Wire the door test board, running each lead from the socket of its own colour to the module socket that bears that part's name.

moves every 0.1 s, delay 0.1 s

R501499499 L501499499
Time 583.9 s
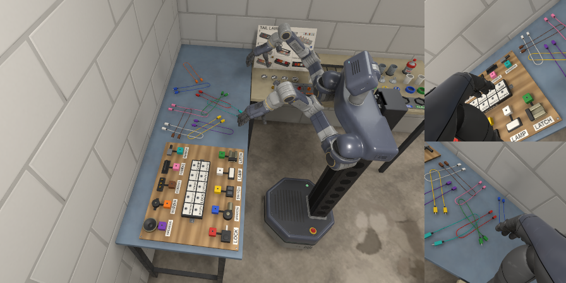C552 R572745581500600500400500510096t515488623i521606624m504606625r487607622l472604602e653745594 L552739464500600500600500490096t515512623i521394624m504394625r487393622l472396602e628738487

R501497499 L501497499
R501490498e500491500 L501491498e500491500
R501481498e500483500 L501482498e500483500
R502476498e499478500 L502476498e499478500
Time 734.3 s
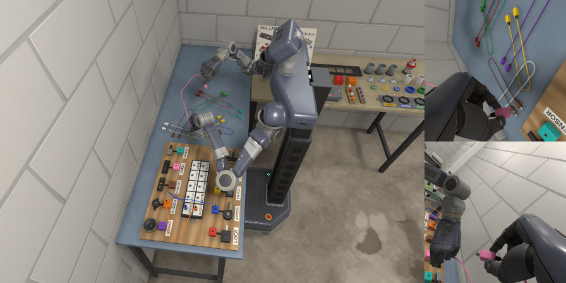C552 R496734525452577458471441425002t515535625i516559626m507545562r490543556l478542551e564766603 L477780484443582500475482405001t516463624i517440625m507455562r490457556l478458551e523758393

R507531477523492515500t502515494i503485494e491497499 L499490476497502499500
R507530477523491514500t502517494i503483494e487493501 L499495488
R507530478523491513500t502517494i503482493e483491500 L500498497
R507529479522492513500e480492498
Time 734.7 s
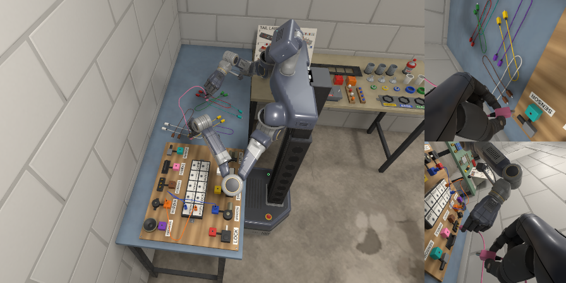C552 R498749515439576477494467406001t516535624i516559625m507545562r490543556l478542551e560766602 L476776473444583498472479406001t516463624i517440625m507455562r490457556l478458551e527755387

R506526480520493512500e478492497
R505519485515495509500
R504512491510496506500
R503506496505498503500t502515495i503485494
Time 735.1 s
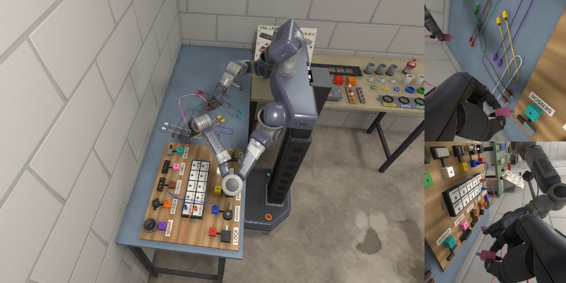C552 R500760507428569492507496400001t516535624i516559625m507545562r490543556l478542551e552763600 L476776473444583498472479406001t516463624i517440625m507455562r490457556l478458551e527754387

R502501499t501509497i501491497
Rt501507498i501493498
hold
hold
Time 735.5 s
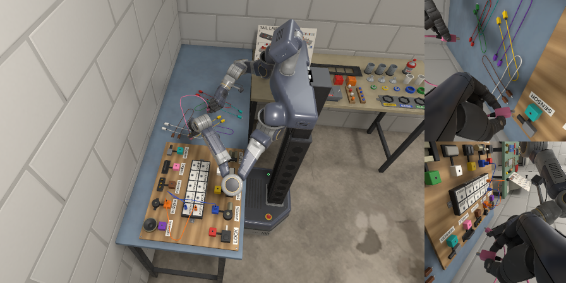C552 R500761506426567494509501400002t516535624i516559625m507545562r490543556l478542551e550762600 L476776473444583498472479406001t516463624i517440625m507455562r490457556l478458551e527754387

hold
Lt504483494
R501500501 L501499501
hold
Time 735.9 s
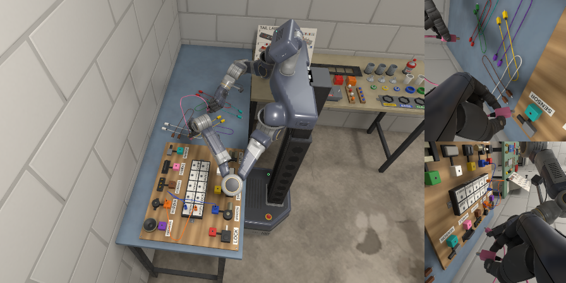C552 R500761506426567494509501400002t516535624i516559625m507545562r490543556l478542551e550762600 L476776473444583498472479406001t516463624i517440625m507455562r490457556l478458551e527754387

R501499501
hold
hold
hold
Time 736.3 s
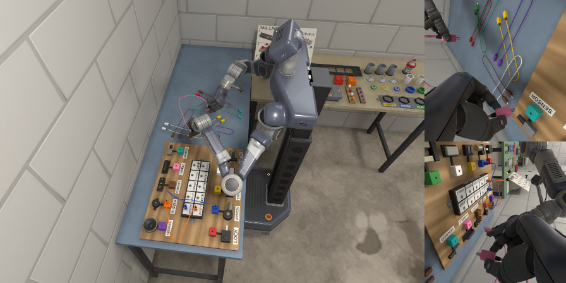C552 R500761507426567494509500400002t516535624i516559625m507545562r490543556l478542551e550762600 L476776473444583498472479406001t518463624i517440625m507455562r490457556l478458551e526754388

Lt501483494
B500502500
B500511500
B500523500
L501500496 B500536500
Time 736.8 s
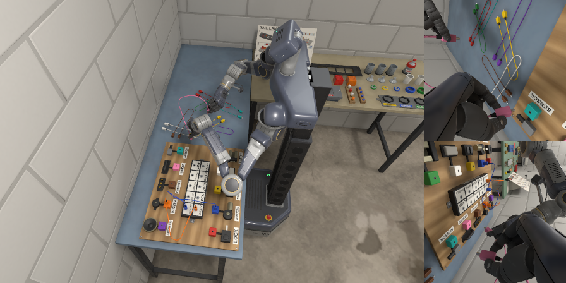C552 R500761505426567493509500400002t516535624i516559625m507545562r490543556l478542551e550762598 L476775471444583497472478407001t518463624i517440625m507455562r490457556l478458551e526754386

B500546501
B500553501
B500557501
B500558501
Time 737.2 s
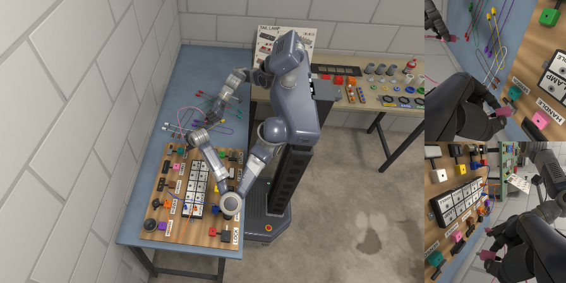C552 R497761482426567493509501400002t516535624i516559625m507545562r490543556l478542551e547762579 L473776448444583498472479406001t518463624i517440625m507455562r490457556l478458551e524754366

B500555501
B500550501
B500542501
B500532501
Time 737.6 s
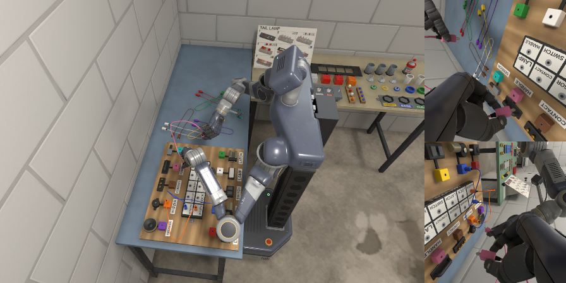C552 R494761458426567493509501400002t516535624i516559625m507545562r490543556l478542551e544762555 L470776424444583498472479406001t518463624i517440625m507455562r490457556l478458551e521754342

B500520500
B500508500
hold
hold
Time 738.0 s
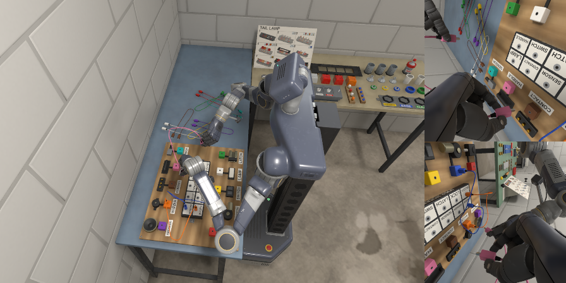C552 R493761450426567493510501400002t516535624i516559625m507545562r490543556l478542551e544762545 L469776416444583498472479406001t518463624i517440625m507455562r490457556l478458551e520754332

hold
hold
hold
hold
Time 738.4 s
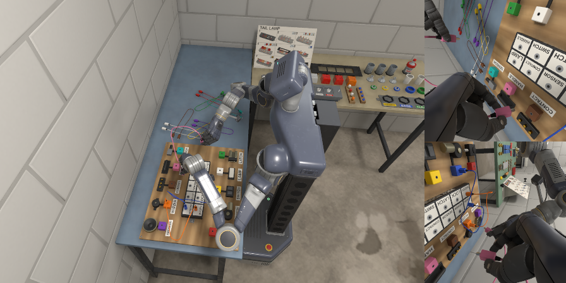C552 R493761451426567493510500400002t516535624i516559625m507545562r490543556l478542551e543762545 L469776417444583497472479406001t518463624i517440625m507455562r490457556l478458551e520754332

hold
Lt500483494
hold
hold
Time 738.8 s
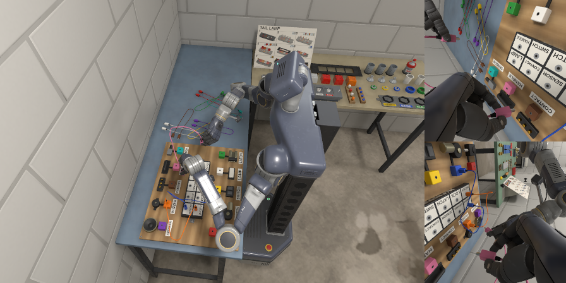C552 R493761451426567493510500400002t516535624i516559625m507545562r490543556l478542551e543762545 L469776417444583497472479406001t517463624i517440625m507455562r490457556l478458551e520754332

hold
hold
hold
hold
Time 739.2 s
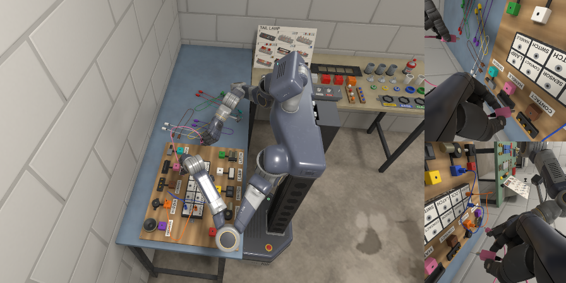C552 R493761451426567493510500400002t516535624i516559625m507545562r490543556l478542551e543762545 L469776417444583498472479406001t516463624i517440625m507455562r490457556l478458551e520754332

R501508500
R501519499
R501533498
R501544498499500500500
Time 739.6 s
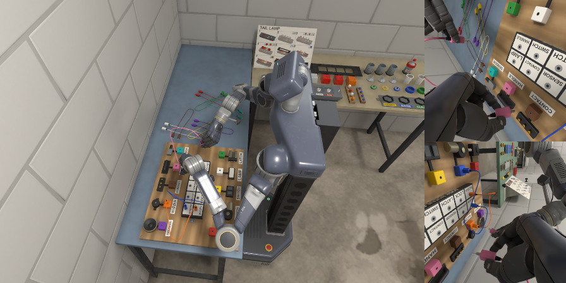C552 R493767451426567493510500400002t516535624i516559625m507545562r490543556l478542551e546765544 L469776417444583498472479406001t516463624i517440625m507455562r490457556l478458551e520754332

R501547498t502509497i501491497
R501546498499500501500t502511497i501489497
R502542499t502512496i502488496
R503537499t501514496i502486495
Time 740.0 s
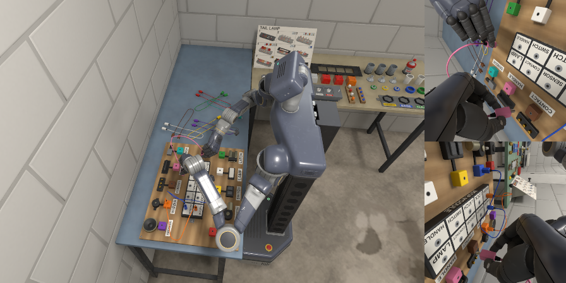C552 R493788450425566493509499400002t517535624i516559626m507545562r490543556l478542551e563774542 L469776417444583498472479406001t516463624i517440625m507455562r490457556l478458551e520754332

R502532500499500500500t501512496i502487495
R502528500t500507498i501492497
R502521501
R502513500
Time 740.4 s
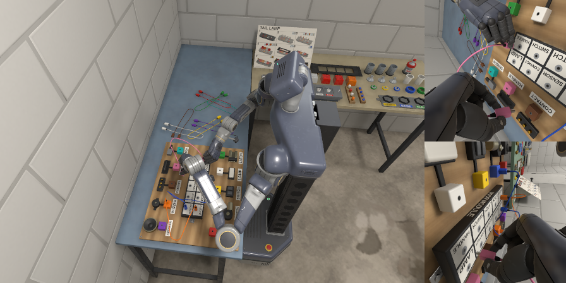C552 R493802450425566492509498400002t517535624i516559625m507545562r490543556l478542551e570775543 L469776417444583498472479406001t516463624i517440625m507455562r490457556l478458551e520754332

R502506500
hold
Lt503483494
hold
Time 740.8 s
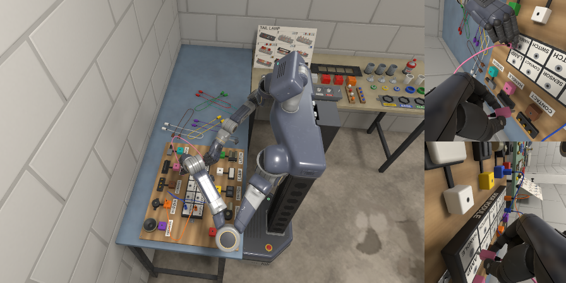C552 R494804450425566492509498400002t517535624i516559625m507545562r490543556l478542551e571775543 L469776417444583498472479406001t516463624i517440625m507455562r490457556l478458551e520754332

hold
hold
hold
hold
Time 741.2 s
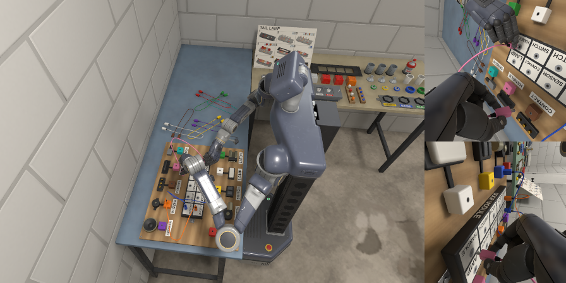C552 R494804450425566492509498400002t517535624i516559625m507545562r490543556l478542551e571775543 L469776417444583498472479406001t517463624i517440625m507455562r490457556l478458551e520754332

R500502499503500499500
R499503499505500498500t500510497i501490497
R500503499504500498500
R501503500i502490497
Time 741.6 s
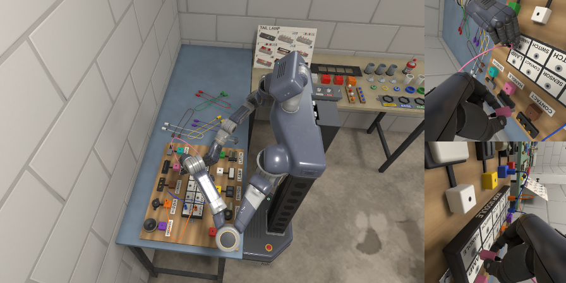C552 R493805450427568495509503400002t517535624i516559625m507545562r490543556l478542551e569776542 L469776417444583497472479406001t517463624i517440625m507455562r490457556l478458551e520754332

R501503500
R501504500
R501504500
R501504500
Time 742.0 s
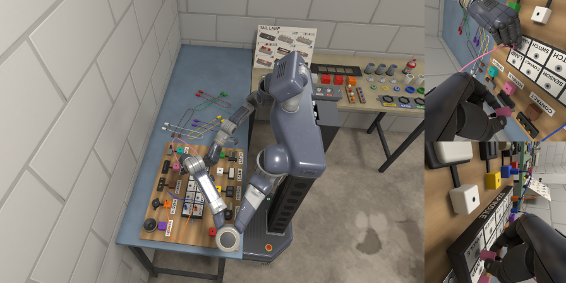C552 R493807449427568495509503400002t516535624i516559625m507545562r490543556l478542551e569777541 L469776417444583497472479406001t517463624i517440625m507455562r490457556l478458551e520754332

Rt502513496i501487496
Rt503515495i502485494
Rt503517494i503482493
Rt504519493i504480492
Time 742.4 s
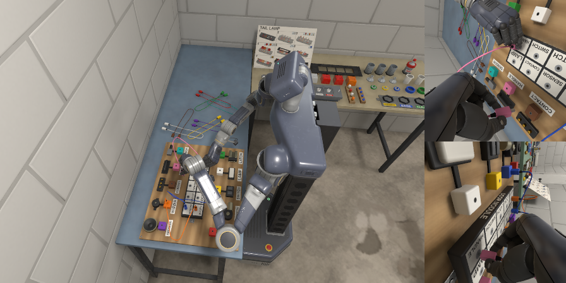C552 R493807449427568495509503400001t515535624i516559625m507545562r490543556l478542551e569777541 L469776417444583498472479406001t517463624i517440625m507455562r490457556l478458551e520754332

Rt504522491i504479491
R501502501t504524490i504477489
R501504503i502475489
R501506506i502475488
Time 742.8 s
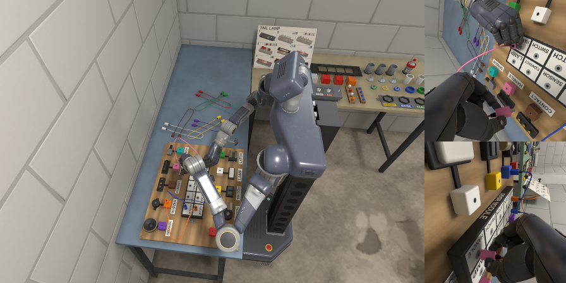C552 R493807449427568495509503400001t516536624i517559625m507545562r490543556l478542551e569777541 L469776417444583498472479406001t517463624i517440625m507455562r490457556l478458551e520754332

R501507507i504475489
R501509507
R500510507
R500510507
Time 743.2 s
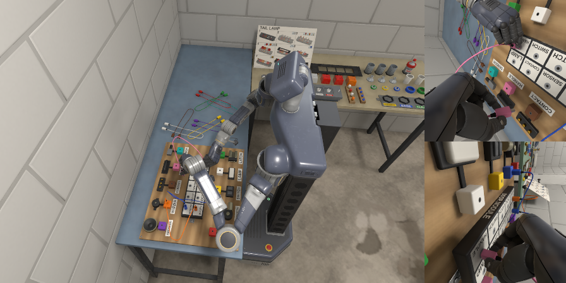C552 R494809450426567494510502400001t516537624i516559625m507545562r490543556l478542551e570775543 L469776417444583498472479406001t517463624i517440625m507455562r490457556l478458551e520754332

R500509507
Lt501484494i502519493
hold
hold
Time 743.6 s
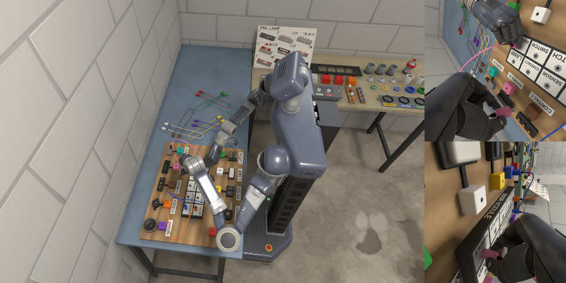C552 R494809450426567494510502401000t515537623i515560626m507545562r490543556l478542551e570774543 L469776417444583498472479406001t517463624i516440625m507455562r490457556l478458551e520754332

hold
R500504504
R500501501
R501499500
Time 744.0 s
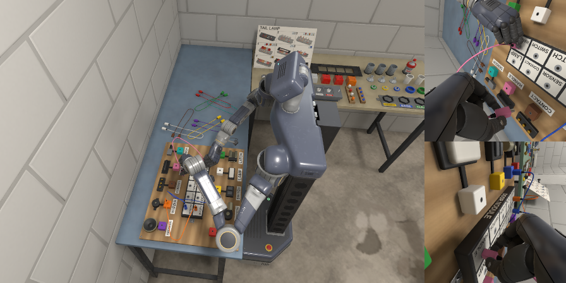C552 R494809450427568494510502400000t516537623i515560626m507545562r490543556l478542551e570775543 L469776417444583498472479406001t517463624i516440625m507455562r490457556l478458551e520754332

R501498500
R501498500
Rt503519493i504477490
Rt503516494i504480492
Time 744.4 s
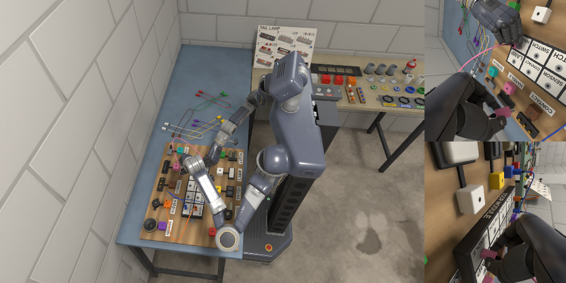C552 R493809450427568495509503400000t517537624i516560626m507545562r490543556l478542551e569776542 L469776417444583498472479406001t517463624i516440625m507455562r490457556l478458551e520754332

Rt502518493i503477490
Rt502521491i499473487
Rt502516494i501479491
Rt501505498i502493498
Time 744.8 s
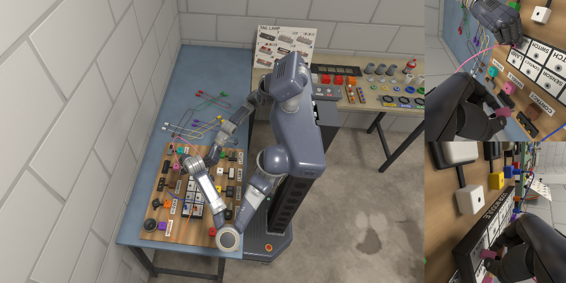C552 R493809450427568495509503400001t517536624i516559625m507545562r490543556l478542551e569776542 L469776417444583498472479406001t517463624i516440625m507455562r490457556l478458551e520754332

Rt500499500i503501500
Rt500498500i500503500
Rt500497500i501504500
Rt500495500i501504500m500500501r500500501 Lt500483494i503518493
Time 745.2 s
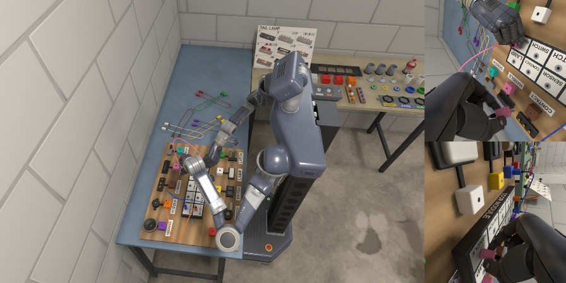C552 R494808450427568495509503400004t518535624i520562626m507545562r490543556l478542551e569776542 L469776417444583498472479406001t517463624i516440625m507455562r490457556l478458551e520754332

Rt499494500i497505500m500499505r500497503l501498503
Rt498495500i497503499m499499508r500498506l501498506
Rm499499509r500499504l500499504
Ri497499499r500500503l500499502
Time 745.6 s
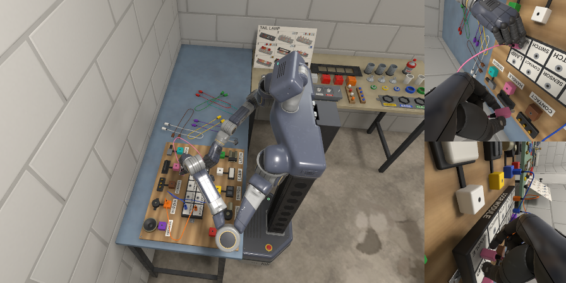C552 R494808450427568496509503400012t517528624i518567625m506544568r490540560l479540555e569776542 L469776417444583498472479406001t516463624i516440625m507455562r490457556l478458551e520754332

Ri497499500m500500504r500500502l500500502
Rt499499500
Rm500500502r500500502
R503499500r500500502l500500502 L501499501500500501500
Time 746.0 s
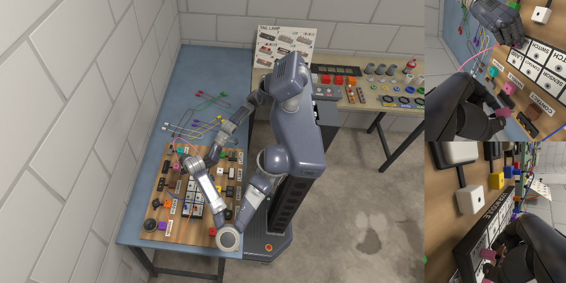C552 R494808450427568495509503400012t516528624i515566625m506543573r490540563l478539557e569776542 L469776417444583498472479406001t516463624i516440625m507455562r490457556l478458551e520754332

R507497500 L500499507498499505500
R513493501r500500502e511500501 L499500516496498510500
R522484502r500500502l501500501e516498503 L498500528494497517500
R526475505500501499500e515495505 L497499537493496522500
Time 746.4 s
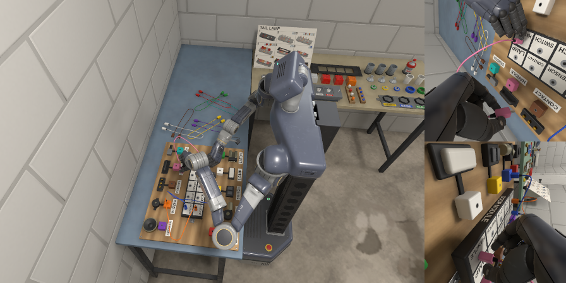C552 R498806450427568495509503400013t515527624i515566625m506543574r490540565l478539559e572776542 L468776422436576493477472407001t516464624i516440625m507455562r490457556l478458551e518754334

R519469514501504494500e505493507 L495499542494496524500
R507467524502507490500e493494506 L491503542497497523500
R491470533504512487500e479498502 L484510537505500515500
R478475537506516487500e467500497 L479517531513503505500
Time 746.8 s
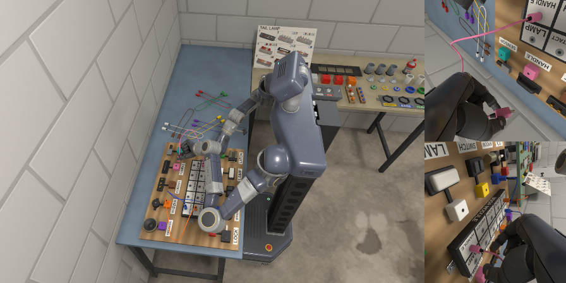C552 R504793459434575503502505400013t515527624i515566625m506543574r490540566l479539560e575773545 L464776440415551485493461408001t516463624i516440625m507455562r490457556l478458551e505754348

R472478530507520493500e461501493 L477523523518506496500
R471481522507524500500 L479524515519508489500
R477487515505526506500 L488519507515509486500
R485494511503528509500 L497515502510509486500
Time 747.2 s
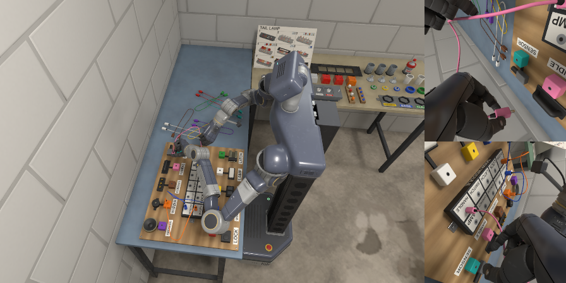C552 R493785472445580525476514404013t515527624i515566625m506543574r490540566l479539560e560773543 L455784450418557503485483403001t516463624i516440625m507455562r490457556l478458551e509761350

R491497510501529510500 L502518498506508489500
R494499509500528510500 L504523496503506493500
R494500508499527510500 L502528495503504497500
R494500506499524509500 L501529496504503499500
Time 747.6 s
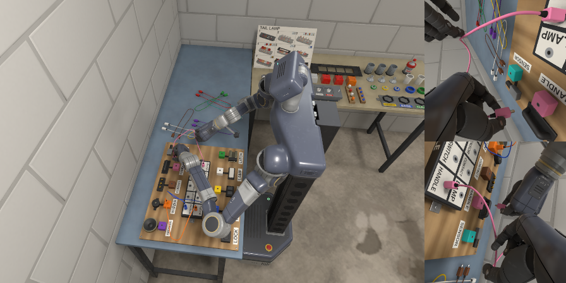C552 R488783478452571552433508427013t515527624i515566625m506543574r490540566l479539560e555780534 L455795450430569519471497404001t516463624i516440625m507455562r490457556l478458551e510757345

R496500505500518507500 L500522497503502500500
R498500503500512505500 L501514499502501501500
hold
R501500501 L501501500
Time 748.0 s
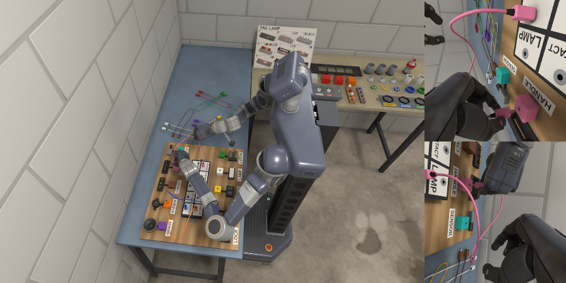C552 R486783480460568562416501445013t515527624i515566625m506543574r490540566l479539560e553784526 L455804449431568524468501405001t516463624i516440625m507455562r490457556l478458551e513761344

R501500501500500500500
hold
hold
hold
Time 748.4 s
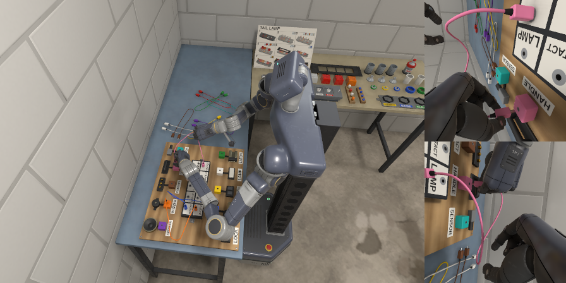C552 R486783481460568562416500446013t515527624i515566625m506543574r490540566l479539560e553785526 L455804449430568523468501405001t516463624i516440625m507455562r490457556l478458551e513761344

hold
L503501500
L503502501500501500500
L503503501
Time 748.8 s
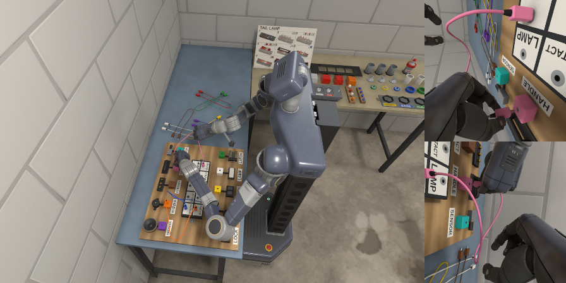C552 R486783481460568562416501445013t515527624i515566625m506543574r490540566l479539560e553785526 L455805449431568524468501405001t516463624i516440625m507455562r490457556l478458551e514761344

L502503500
L501503500
L501503500
L501504500
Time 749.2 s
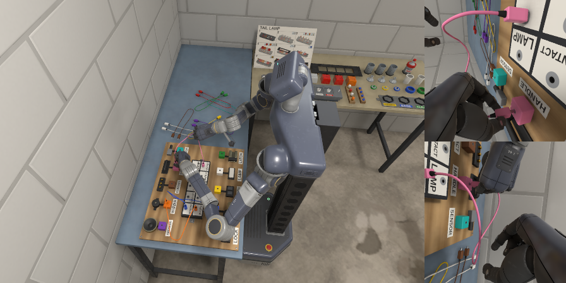C552 R486783481460568562416501445013t515527624i515566625m506543574r490540566l479539560e553785526 L456806449431568524468501405001t516463624i516440625m507455562r490457556l478458551e514761344

L501504500
L501503500
hold
Lt504483494
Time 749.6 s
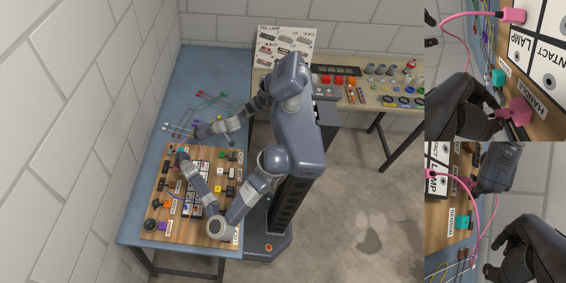C552 R486783481460568562416501445013t515527624i515566625m506543574r490540566l479539560e553784526 L456807450431568524468501405001t514463624i516440625m507455562r490457556l478458551e514762344

hold
hold
L499504496t505480492i503521491
L498506494t506477490i505524489e498495498
L498508493t506476490i505525489e499495497
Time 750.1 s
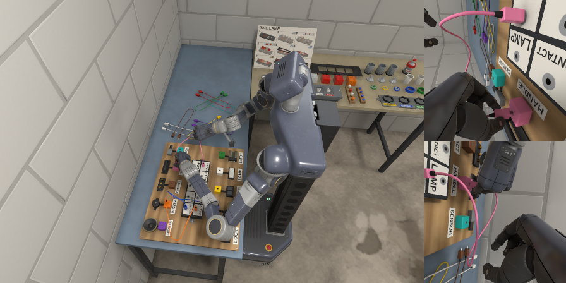C552 R486783481460568562416501445013t515527624i515566625m506543574r490540566l479539560e553785526 L456807449431568525468501405001t514463624i516440625m507455562r490457556l478458551e514762344

L498510493e500498498
L499511493t503477490e500499499
L498512493
L498512494
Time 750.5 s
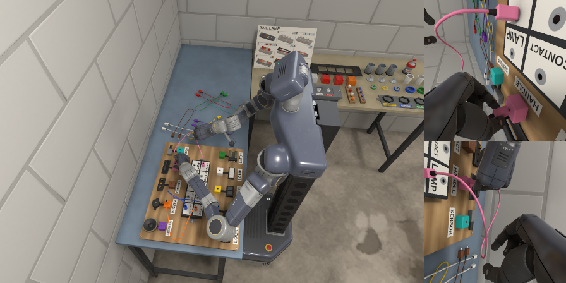C552 R487783481460568562416500445013t515527624i515566625m506543574r490540566l479539560e553784526 L455808448430567526467502406000t515462624i515439625m507455562r490457556l478458551e514760343

Lt504477490i505526489
hold
hold
hold
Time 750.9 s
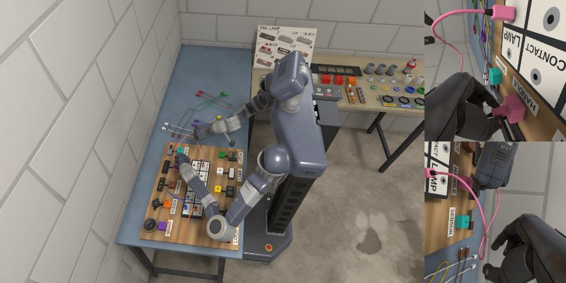C552 R486783481460568562416500446013t515527624i515566625m506543574r490540566l479539560e553784526 L455809448430567526467502406000t513460623i515437626m507455562r490457556l478458551e514760343

L499503497
L500500499
L501498501
R501499499 L502497501
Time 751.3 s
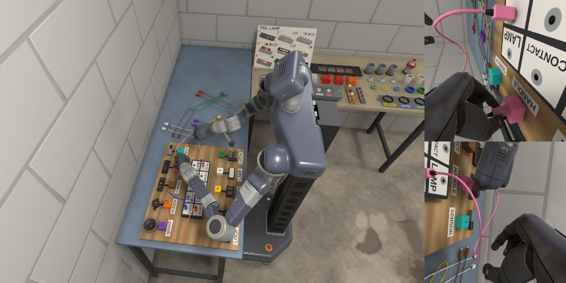C552 R486783481460568562416501445013t515527624i515566625m506543574r490540566l479539560e553784526 L455809448431568525467501405000t514460623i515437626m507455562r490457556l478458551e514760343

L502497501
hold
hold
Lt502483493i504521492
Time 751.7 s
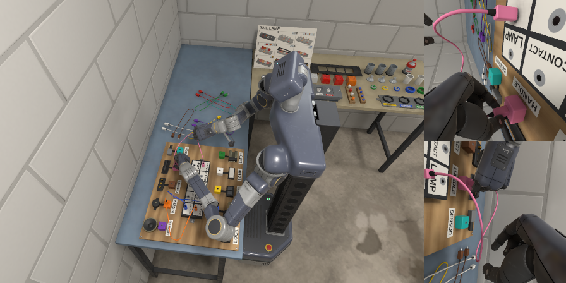C552 R486783480460568562416501445013t515527624i515566625m506543574r490540566l479539560e553784526 L455809448431568524468500405000t515461623i515438626m507455562r490457556l478458551e514761343

Lt500494498i501507498
Lt500501500i500499500
Lt500502500i499498500
Lt500503500i499497500
